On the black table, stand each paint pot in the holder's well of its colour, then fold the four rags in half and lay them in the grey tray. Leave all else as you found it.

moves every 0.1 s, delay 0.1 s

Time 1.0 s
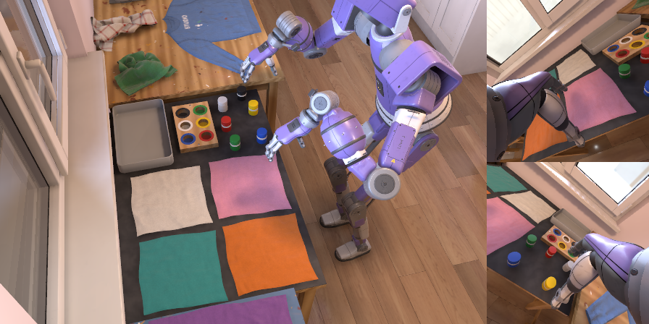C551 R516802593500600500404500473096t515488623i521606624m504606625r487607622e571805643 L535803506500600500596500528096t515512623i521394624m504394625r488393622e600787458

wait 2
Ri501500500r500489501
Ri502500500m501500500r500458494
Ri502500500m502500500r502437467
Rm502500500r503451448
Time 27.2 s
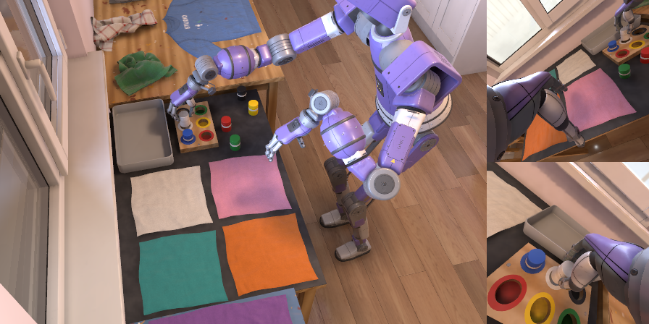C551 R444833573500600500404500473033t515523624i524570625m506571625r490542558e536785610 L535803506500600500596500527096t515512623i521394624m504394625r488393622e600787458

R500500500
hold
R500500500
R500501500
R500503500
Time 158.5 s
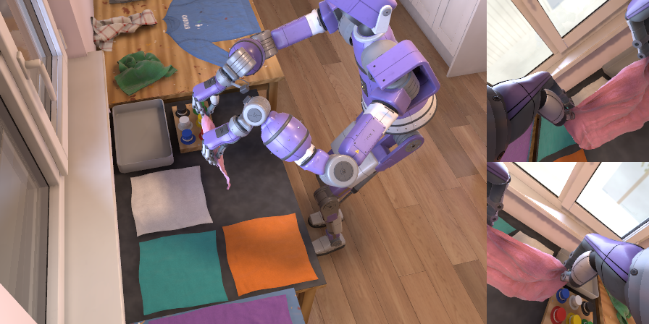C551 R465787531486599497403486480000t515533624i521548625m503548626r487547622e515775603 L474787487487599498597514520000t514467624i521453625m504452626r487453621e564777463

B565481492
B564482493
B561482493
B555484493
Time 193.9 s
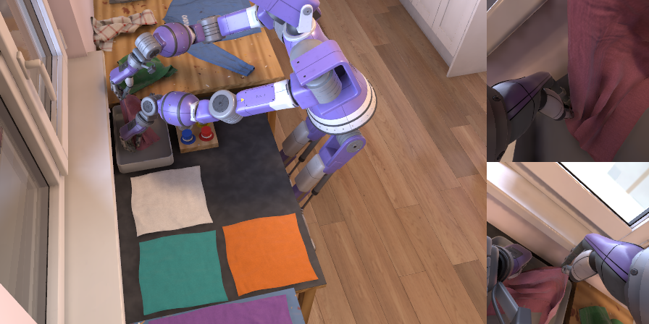C551 R392807575492600499404492474000t519548621i522559627m503549623r487548622e471780634 L398847551501600501597499526002t513464625i521446627m504449626r488451622e488776528

Lt505470489i498518493m501506496
Lt507456477i497524488m501510493
Lt508453472i497527485m501513492
hold
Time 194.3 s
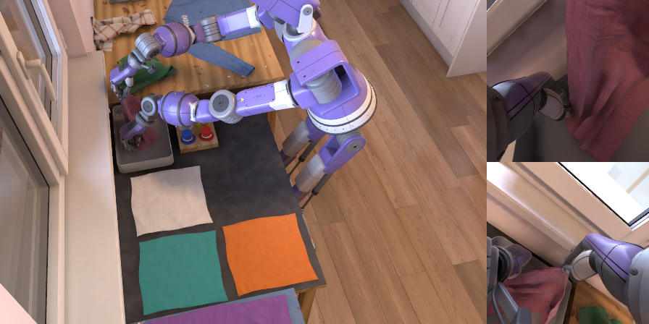C551 R392807575492600499404492474000t519548621i522559627m503549623r487548622e471780634 L398847550501600501597498526000t514461625i522449626m503449625r488453622e488776528

hold
Lt508456473
hold
hold
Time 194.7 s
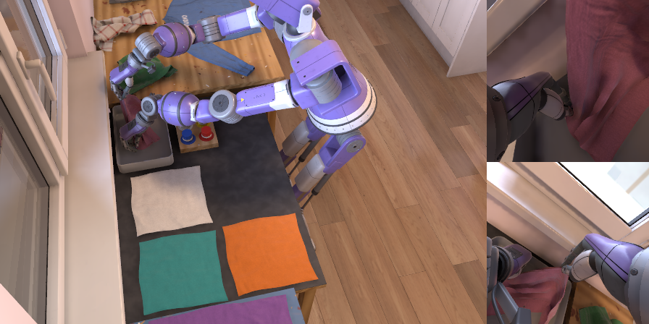C551 R392807575492600499404492474000t519548621i522559627m503549623r487548622e471780634 L398847550501600501597499526000t513459624i522447626m503449625r488453622e488776528

hold
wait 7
R500499501499501500500 L501500498500500500500
R500497502 L502496497
R500494503499500501500 L502490495499500501500e499501477
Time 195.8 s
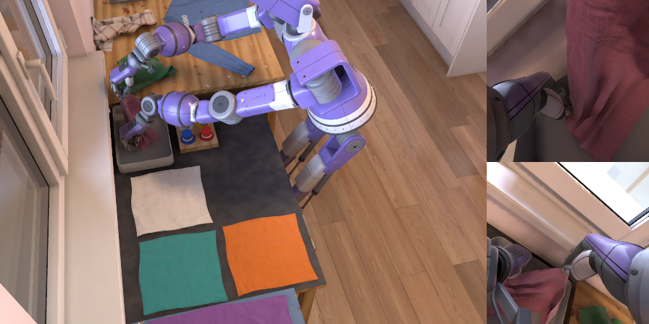C551 R392807576492600498403492475000t519548621i522559627m503549623r487548622e471780634 L398847550501600501597499526000t513458624i522447626m503449625r488453622e488777525

R500490505 L503484494499501502500e498498470
R500487507499501502500 L504478491499501503500e499497466
R500485507 L505473490500501503500
R500486507499501502500 L505470489499501503500
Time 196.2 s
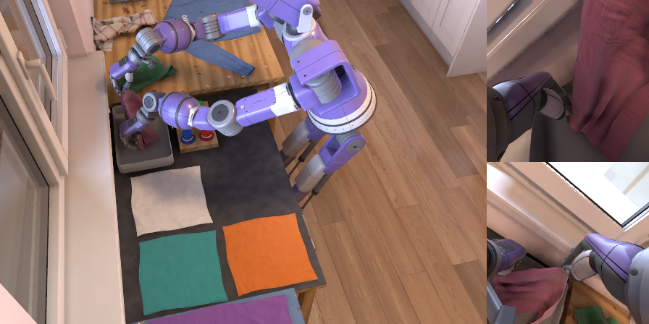C551 R392802578490599497404489476000t519548621i522559627m503549623r487548622e472779637 L400838547497600500597503525000t513458624i522447626m503449625r488453622e487776512

R500485507500501502500 L504469489499501502500
R500486507500501502500 L504469490499501502500
R500486507 L504467490499500503500
R500487506499500502500 L503468491499500503500e500489480
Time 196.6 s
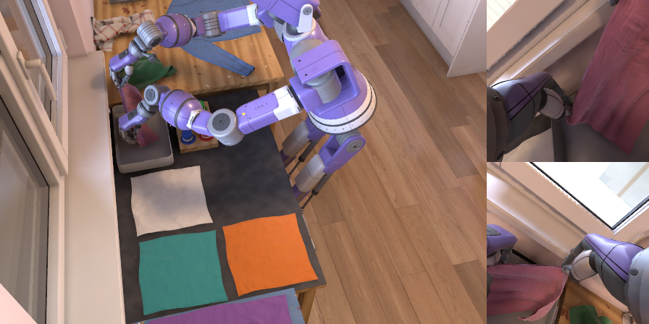C551 R392797581487599497404487477000t519548621i522559627m503548623r487548622e472777639 L401825543493600498597507524000t513458624i522447626m503449625r488453622e488774502

R500487506499501502500 L503468492500501503500e499487482
R501488505500501502500 L503468492499501503500
R501488504500501502500 L503468493499501503500
R501490504 L503469493499500502500
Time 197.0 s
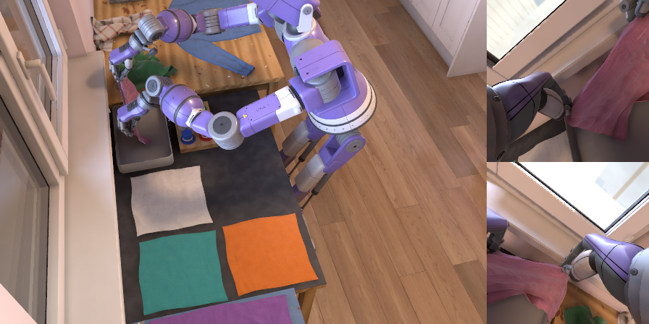C551 R393791582484599496404484478000t519549621i522559627m503548623r487548622e472776641 L402811540488599497597512522000t513458624i522447626m503449625r488453622e488769495

R501489504499501501500 L503466493500500503500
R501489503499501502500 L503467494499501503500
R501489502 L503467495499501503500e499485490
R501490502500500502500 L502468496499501502500e498484491
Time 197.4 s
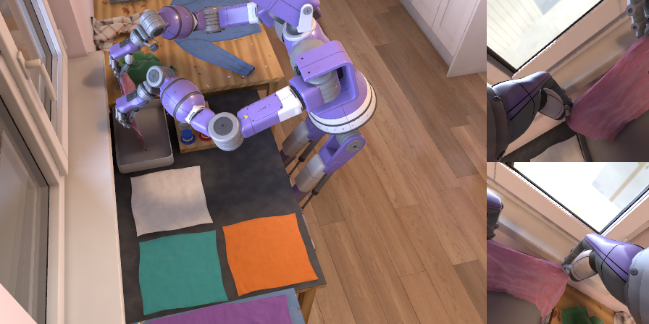C551 R393788583482598495404481479000t519549621i522559627m503548623r487548622e472775642 L403799538484599497596516522000t513458624i522447626m503449625r488453622e488766491

R501490502 L502469496499500502500e498485493
R501492502500501501500 L502473496499500502500e499488494
R501492501500501501500 L501476497500500502500
R501497501 L500485497500501501500
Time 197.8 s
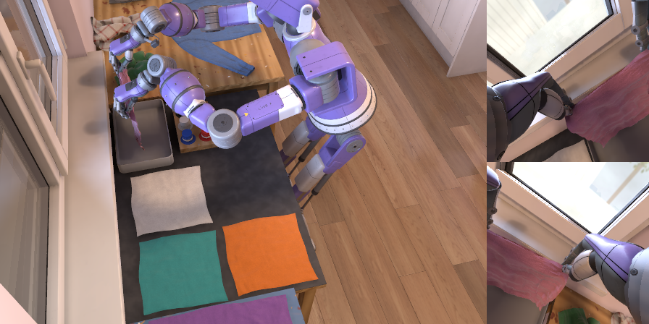C551 R393784584480598495404480479000t519549621i523559627m503547623r487548622e471774642 L404787537481598496596519521000t513458624i522447626m503449625r488453622e487760489

R500498501r500499500 L500491498500500501500
L500496499
hold
hold
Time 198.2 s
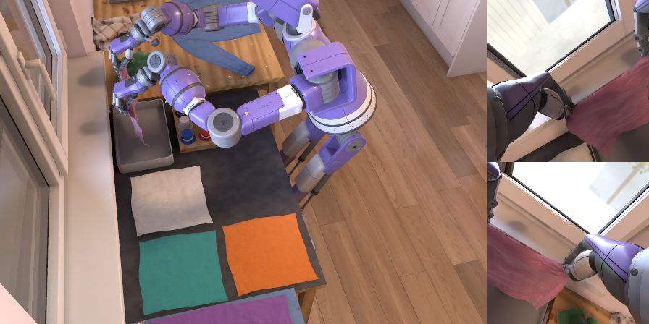C551 R394783584480598495404479479000t519550621i523559627m504547622r487547622e471774642 L404783536480598496596520521000t513457624i522447626m503449625r488453622e487758488

hold
hold
hold
hold
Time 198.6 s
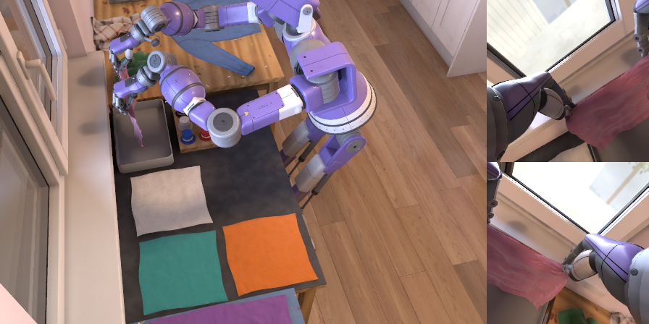C551 R394783584480598495404479479000t519550621i523559627m504547622r487547622e471774642 L404783536480598496596520521000t513458624i522447626m503449625r488453622e487758488

hold
hold
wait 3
R499502501 L499502498
R497504501500501501500 L497503498499500501500
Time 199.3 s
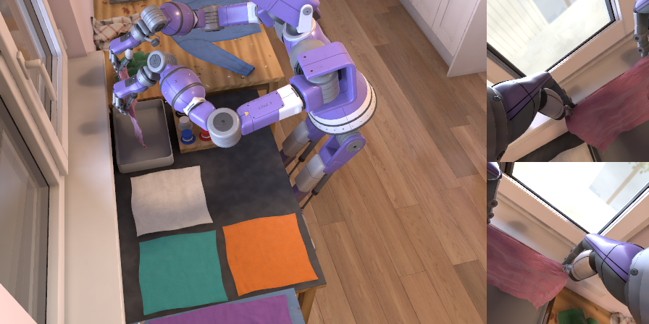C551 R393783584480598495404479479000t519550621i523559627m504547622r487547622e471774642 L404783536480598496596520521000t513458624i522447626m503449625r488453622e487758488

R494507500 L494506498
R492509499500500502500 L492509498499500502500
R489512498500500503500 L489512497500500502500
R487514497500500503500 L487514497500500503500
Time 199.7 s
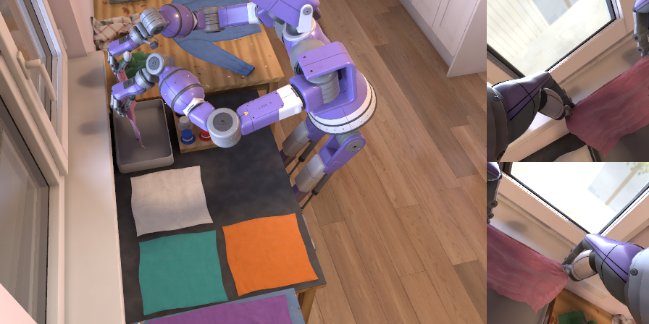C551 R391785583478597494405477480000t519550621i523559627m504547622r487547622e471774642 L401786536478597495595523521000t513458624i522447626m503449625r488453622e487759489

R486516497500501503500 L486515497499500503500
R487517497500501503500 L486516498499500503500
R491519497500500502500 L490518498
R495520499 L495520499500500502500
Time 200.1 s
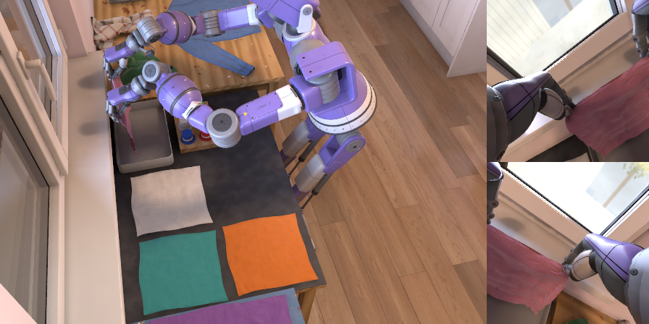C551 R385792581474596494406473480000t520551620i522559627m504545622r487547622e472778639 L396792535475597494594526521000t513458624i522447626m503449625r488453622e487762491

R501520501 L501520501
R507518502 L507519502500500500500
R513516503e509506510 L512517503e505507494
R515514503500500499500 L515513503500500499500
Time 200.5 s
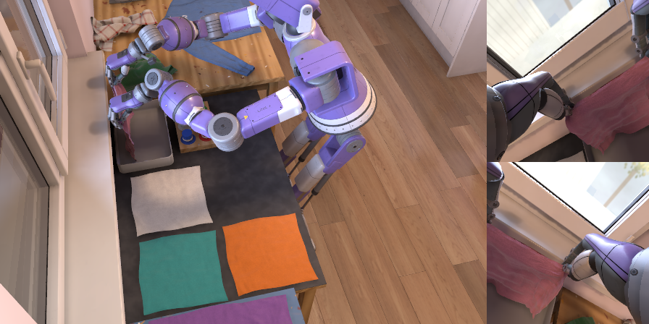C551 R387798582473596494406473480000t520552620i522559627m504545621r487547622e474781640 L397799535474596494594527521000t513458624i522447626m503449625r488453622e488766491

R515514503 L516513503
R515515504501500498500 L516515503501500498500
R515514504501500498500 L514515503501501498500
R514514503500500497500 L514514503501501498500
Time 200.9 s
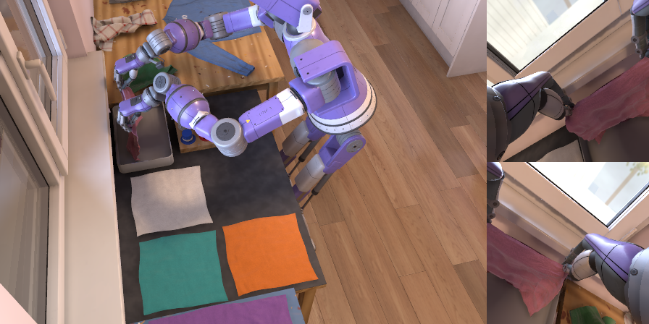C551 R394805583475597494405475480000t520552620i522559627m504545621r487547622e479784645 L404806537476597495595525521000t513458624i522447626m503449625r488453622e491770488

R514515503 L514514503500500498500
R514514503501500498500 L514515503500500497500
R514515503501500498500 L514515503
R514515504501500498500 L514515503501500498500
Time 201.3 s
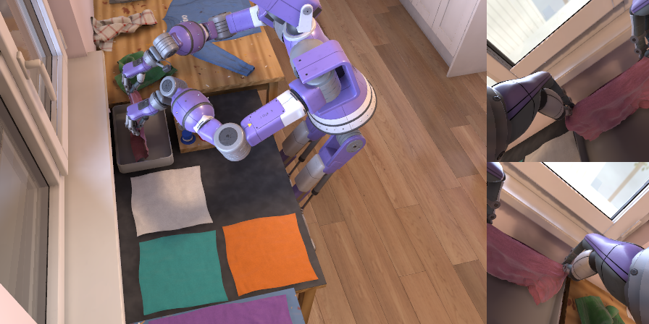C551 R399810584478597495405477479000t520552620i522559627m504544621r487547622e481786647 L409811538479598495595522520000t513458624i522447626m503449625r488453622e492772487

R514515504500500498500 L515515503501500498500
R514515504500500498500 L514514503500500498500
R514515503501500497500 L515515503500500498500e504505497
R514515503 L514514503500500498500
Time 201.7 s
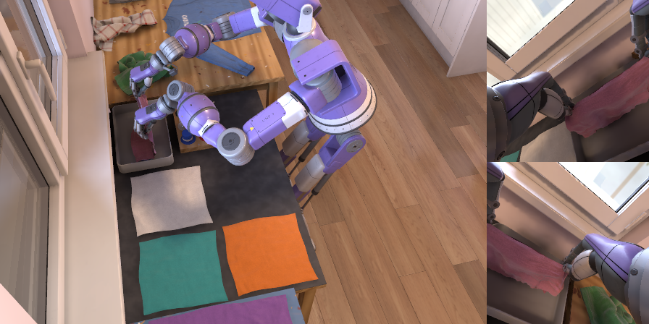C551 R405816585481598495404480479000t520552620i522559627m504544621r487547622e485788650 L415817539481598496596519520000t513458624i522447626m503449625r488453622e495776486

R514515503501500498500 L514514503501500497500
R514515503500501498500 L514515503
R513514503500501498500 L514514503500500498500
R513513503500500498500 L513514502500500498500
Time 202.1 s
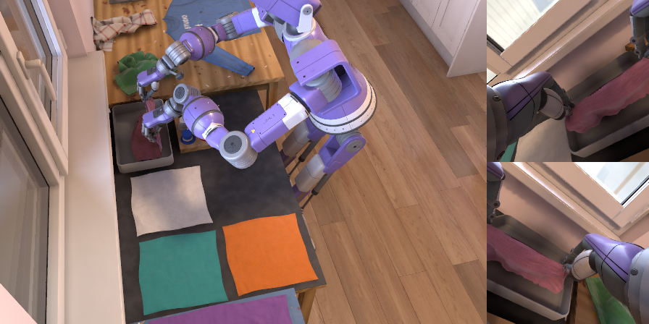C551 R412823587484599496403483480000t520552620i522559627m504544621r487547622e490790653 L422824541484599497597516521000t513458624i522447626m503449625r488453622e497780485

R511512503501500498500 L511512502
R509510503501500498500 L509509502501500499500
R506506502 L507507501
R504504501 L504504500500500499500
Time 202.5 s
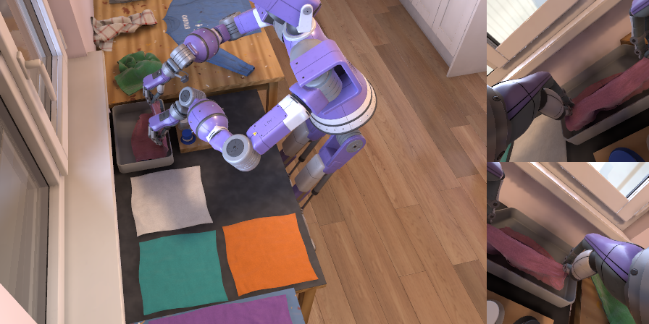C551 R416827588486599497403486479000t520552620i522559627m504544621r487547622e492791654 L426828541486599497597514521000t513458624i522447626m503449625r488453622e499782484

hold
hold
L500500500
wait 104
R499500500 L499500500
R498501500500500499500 L497501499500500499500
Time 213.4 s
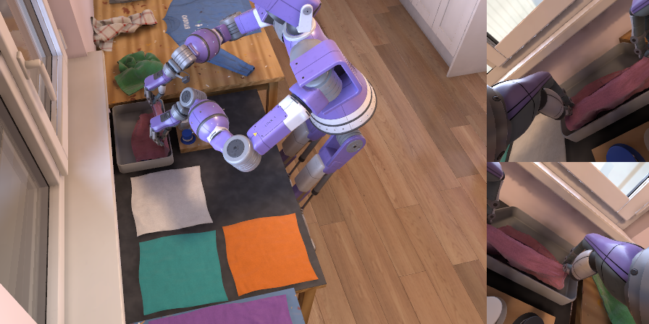C551 R416828588486599497403486480000t520552620i522559627m504544621r487547622e493791654 L426828542487599497597514521000t513457624i522447626m503449625r488453622e499782484

R496503500500501498500 L495502499500501498500
R495504499501502498500e494498495 L492504498501502498500
R493505498501502497500 L489506497501502497500
R491506498501502496500 L487507496501502496500
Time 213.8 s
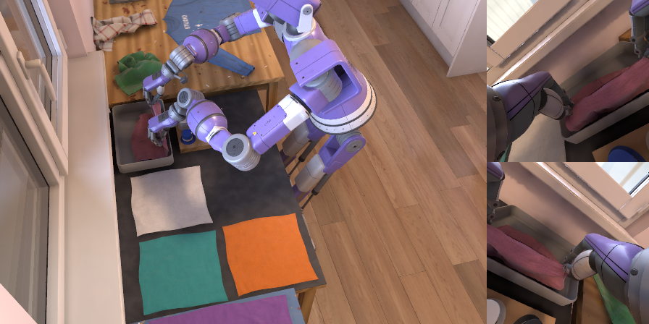C551 R415829587488599497403488481000t520552620i522559627m504544621r487547622e490791652 L424829541489599498597511519000t513457624i522447626m503449625r488453622e498782485

R490508498501502496500 L487507497501502496500
R489508498501502496500 L487507497501503496500
R490509498500502496500 L487508497501503496500
R491509498500503495500 L487510496501502495500
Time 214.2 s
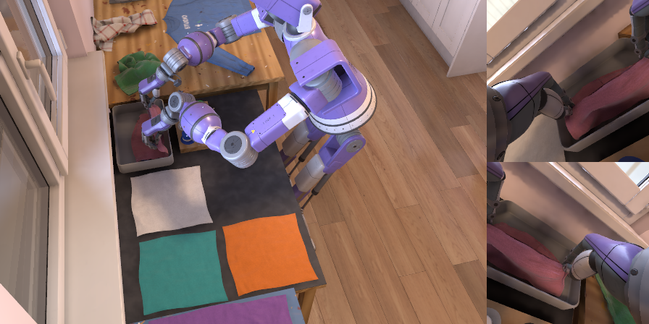C551 R411832587494600499402494484000t520552620i522559627m504544621r487547622e487791648 L419832540495600499599505516000t513457624i522447626m503448625r488453622e496781488

R491510498501502495500 L487511497501502495500m502514492e493495508
R491511498501502495500 L488510497500502496500
R491512498501502495500 L488511497500502496500
R492512499501502496500 L489512498501501495500
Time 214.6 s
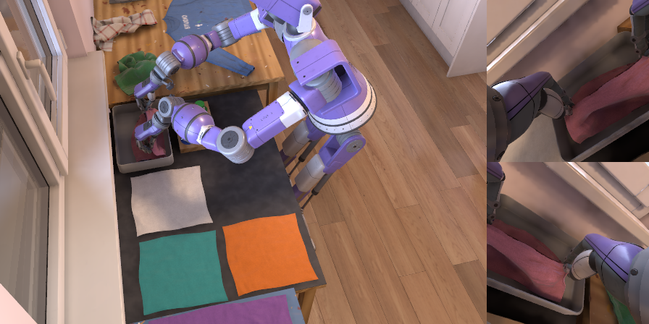C551 R407836586502600499401502487000t520552620i522559627m504544621r487547622e484792642 L414837539502600500599498513000t513457624i522447626m504448626r488453622e493779492

R493511498501501496500 L490512497501501495500
R494512499501501496500 L491512498501501496500
R494511499501501496500 L493511498500501497500
R495509500 L495509499500500498500
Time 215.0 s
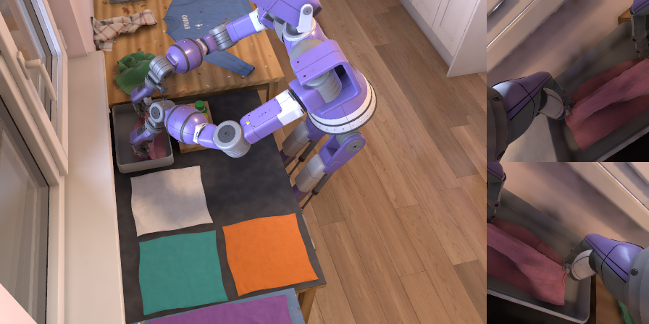C551 R405841585507600500401507488000t520552620i522559627m504544621r487547622e482792639 L411841538508600501599492512000t513457624i522447626m504448626r488453622e492779496

R497506499500500499500 L497506499500500499500
R499504500500500499500 L499504499500500499500
R499502500
hold
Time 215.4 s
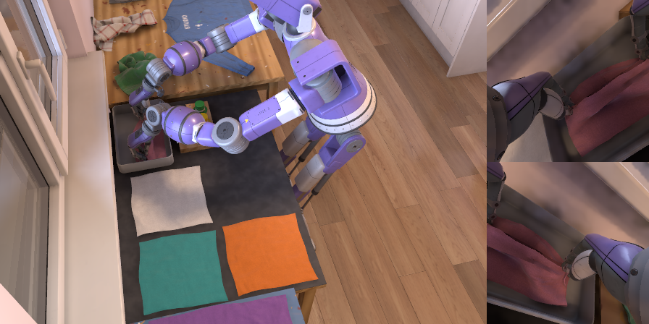C551 R404844585510599501401510489000t520552620i522559627m504544621r487547622e481792636 L409844538511599501599489511000t513457624i522447626m504448626r488453622e491779500

hold
hold
hold
R499500500t501523485i497472487m501499499r500503500 L498500499t507464478i497526487m501511493r499498500
R498500500t498503497i498488495m500511503r500508500 L497500499t504486493i499506497m500498498r499488501
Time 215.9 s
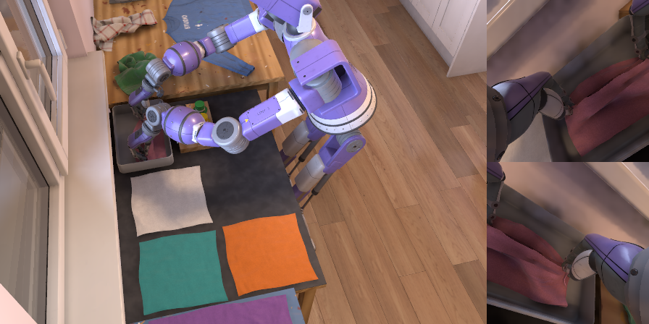C551 R404844585510599501401510489000t519552620i522559627m504544621r487547622e481792636 L409844538510599501599489512000t513457624i522447626m504448626r487453622e491779500

R497500499t496477504i500508498m500521503r500522501 L496499499t503513500i499487499m500486499r499479501
R496500499t495466505i500515499m499526504r500523501 L496499499t502524501i499484499m500483500r500478500
R495499499t495464505i499516499m500524503r501514499 L495499499t502528501i499479498m501482500r501486499
R495499498t498482501i499509499r501508499 L495500500501501500500t500516501i500487500r501492499
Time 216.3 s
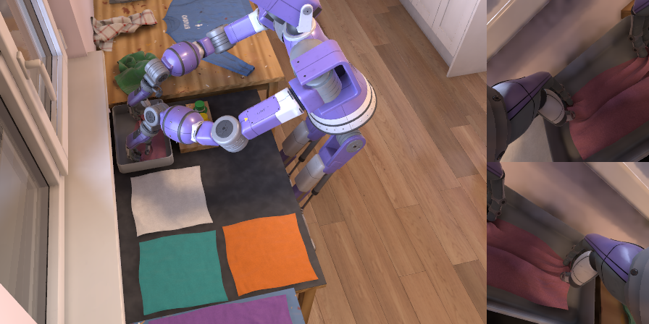C551 R402844585510599501401510489034t515523624i522573626m504570625r487570622e480791635 L407844538511599501599489511031t515477624i521431625m504430625r487429622e490778501

R496499498t500496500i499502499m500504500r500504499 L495500500t500504500i500495500m500495500
R496500499t500502500i500499500 L496500500
R496500499 L496499499r500499500
R496500499500501500500 L495499499
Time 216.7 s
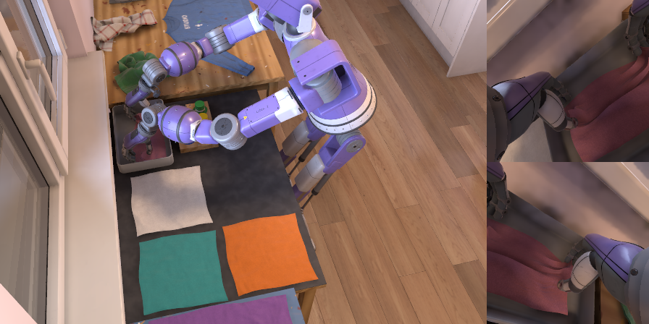C551 R400843584510599501401510489041t515519624i521574625m504575625r487574621e479791634 L406844537511599502599489511041t515481624i521426625m504425625r488426622e490778502

R495499498 L495500499
R495499498 L495500500
R496499499 L496500500
R498499500 L497499500
